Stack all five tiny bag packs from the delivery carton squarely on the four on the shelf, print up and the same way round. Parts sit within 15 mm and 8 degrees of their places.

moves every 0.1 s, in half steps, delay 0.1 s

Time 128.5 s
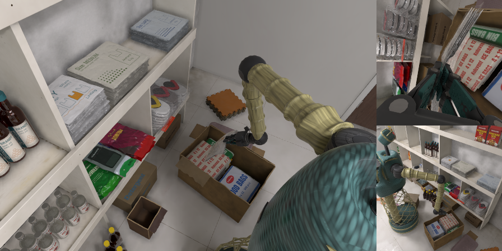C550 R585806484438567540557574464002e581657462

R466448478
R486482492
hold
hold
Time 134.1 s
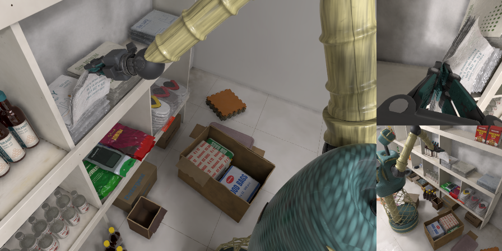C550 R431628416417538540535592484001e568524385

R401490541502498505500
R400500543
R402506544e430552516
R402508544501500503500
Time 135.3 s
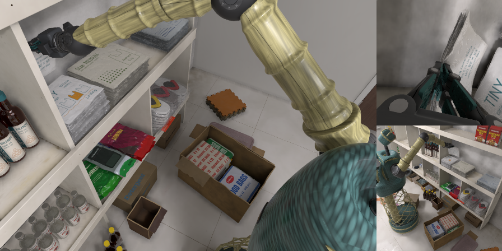C550 R377628440414534539532594486002e530554387

hold
hold
hold
R502500501499500502500
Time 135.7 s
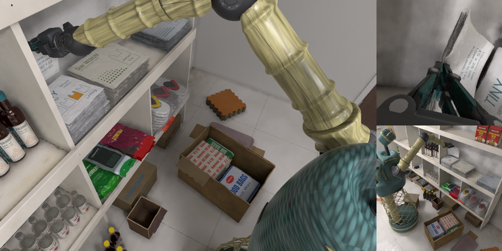C550 R377628440414534539531594486002e530554387

R502502501
R502502501
hold
hold
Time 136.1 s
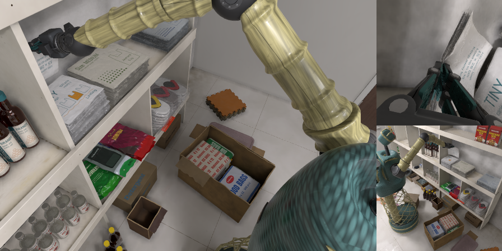C550 R378629440414534539531594486001e530554388

hold
hold
hold
hold
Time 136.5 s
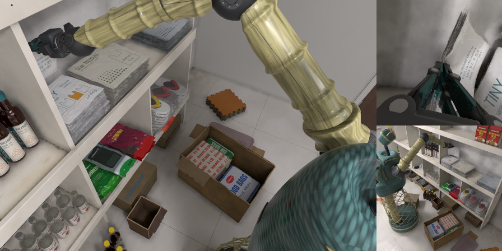C550 R378629440414534539531594486001e530554388

R503510497503510499500
R504522495505518498500
R508532490505516498500
R519540490e487504478
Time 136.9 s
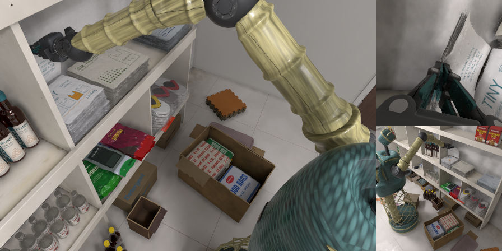C550 R378633439418534545531594486001e526555380

R535546488501504498500e505498508
R545550483499500497500
R550550476498500495500
R550552470497500492500
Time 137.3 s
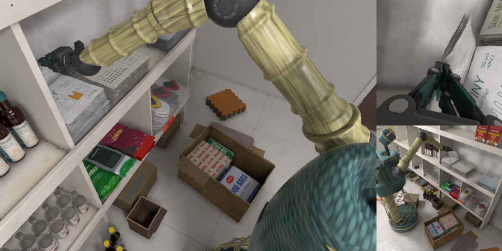C550 R386643437420536547533593485001e526554379

R552554471497500492500
R552556475497500492500
R551556479495500490500e510492508
R547554479495500490500
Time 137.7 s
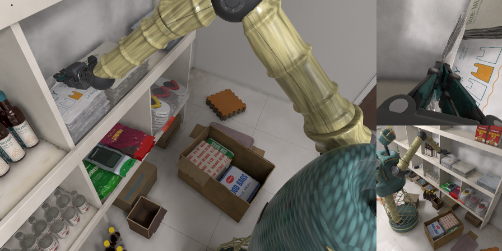C550 R397655431422542547538591483001e529551380

R542550480497500492500
R540548481497500492500
R537546482497500492500
R534544483497500492500
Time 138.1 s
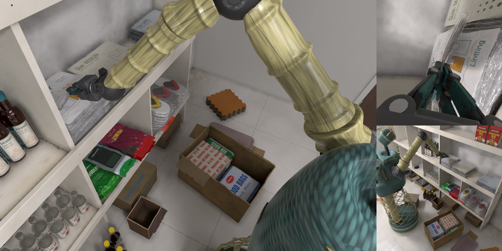C550 R406666427425548545543588480001e530551382

R531542486497500492500e500504506
R528538487497500492500
R518522492
hold
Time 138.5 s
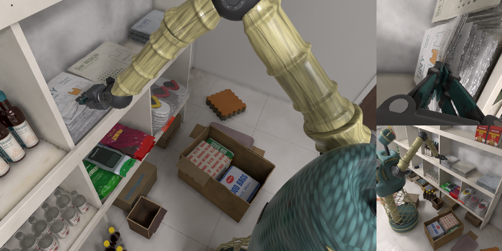C550 R413675424427552544548585478001e530552383

R501500498
hold
hold
hold
hold
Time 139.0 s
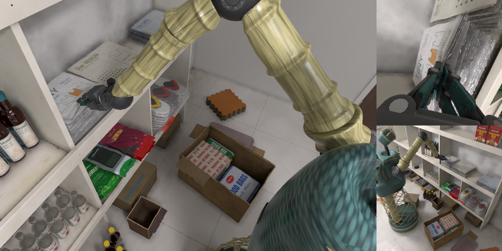C550 R413675424427553544548585478001e529552383

R500504496500502500500
R501506492500504500500
R500506494500504500500
R501502498500502500522
R500496500
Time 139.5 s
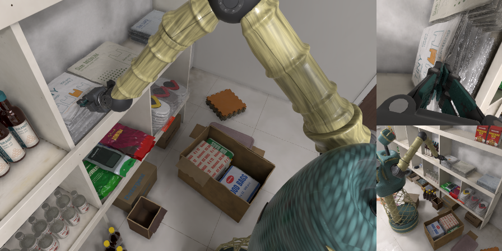C550 R413676423428553546547585477001e528552381

R500492500
R501490498
R503490497
R517490489
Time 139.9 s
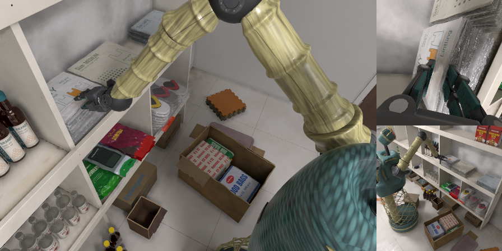C550 R413675423428553546547585477028e528552380

R531490480500500500503
R540488475e523474496
R542486475499500497519e526472499
R546474481497498497500e540462502
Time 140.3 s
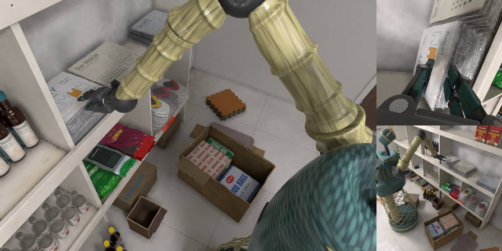C550 R419673419428552546547585477031e532547379

R552460488493494495532e555452506
R553448495492492493500e567446509
R551442500490492492538e574446509
R546442503490492492500e574450503
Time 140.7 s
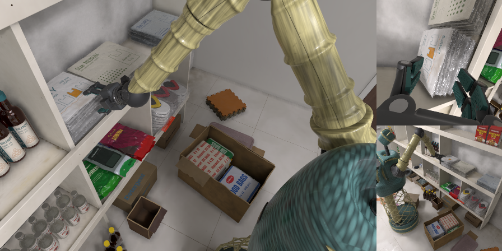C550 R430665416429557541551582476075e543537380

R544444504490492492526e569454499
R536454501492494493500e558462494
R527464502496496494500
R513482501
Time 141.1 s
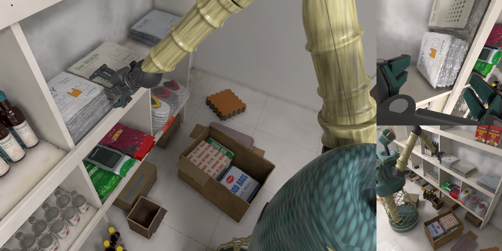C550 R439654417430563533557578473112e558528380

R502494501499498497500
hold
hold
hold
